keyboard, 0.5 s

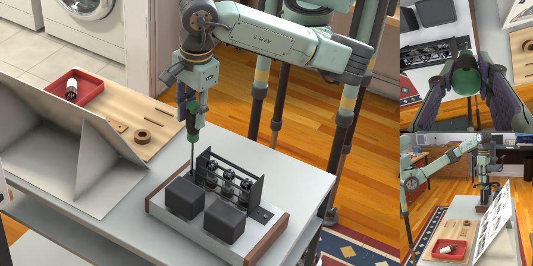R 22 810 1001, 0 100 -1, -66 1 75, 31. Base. Camera 1037, 3 65 76, 100 -4 0

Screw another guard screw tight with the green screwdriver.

> w2 e63 x12
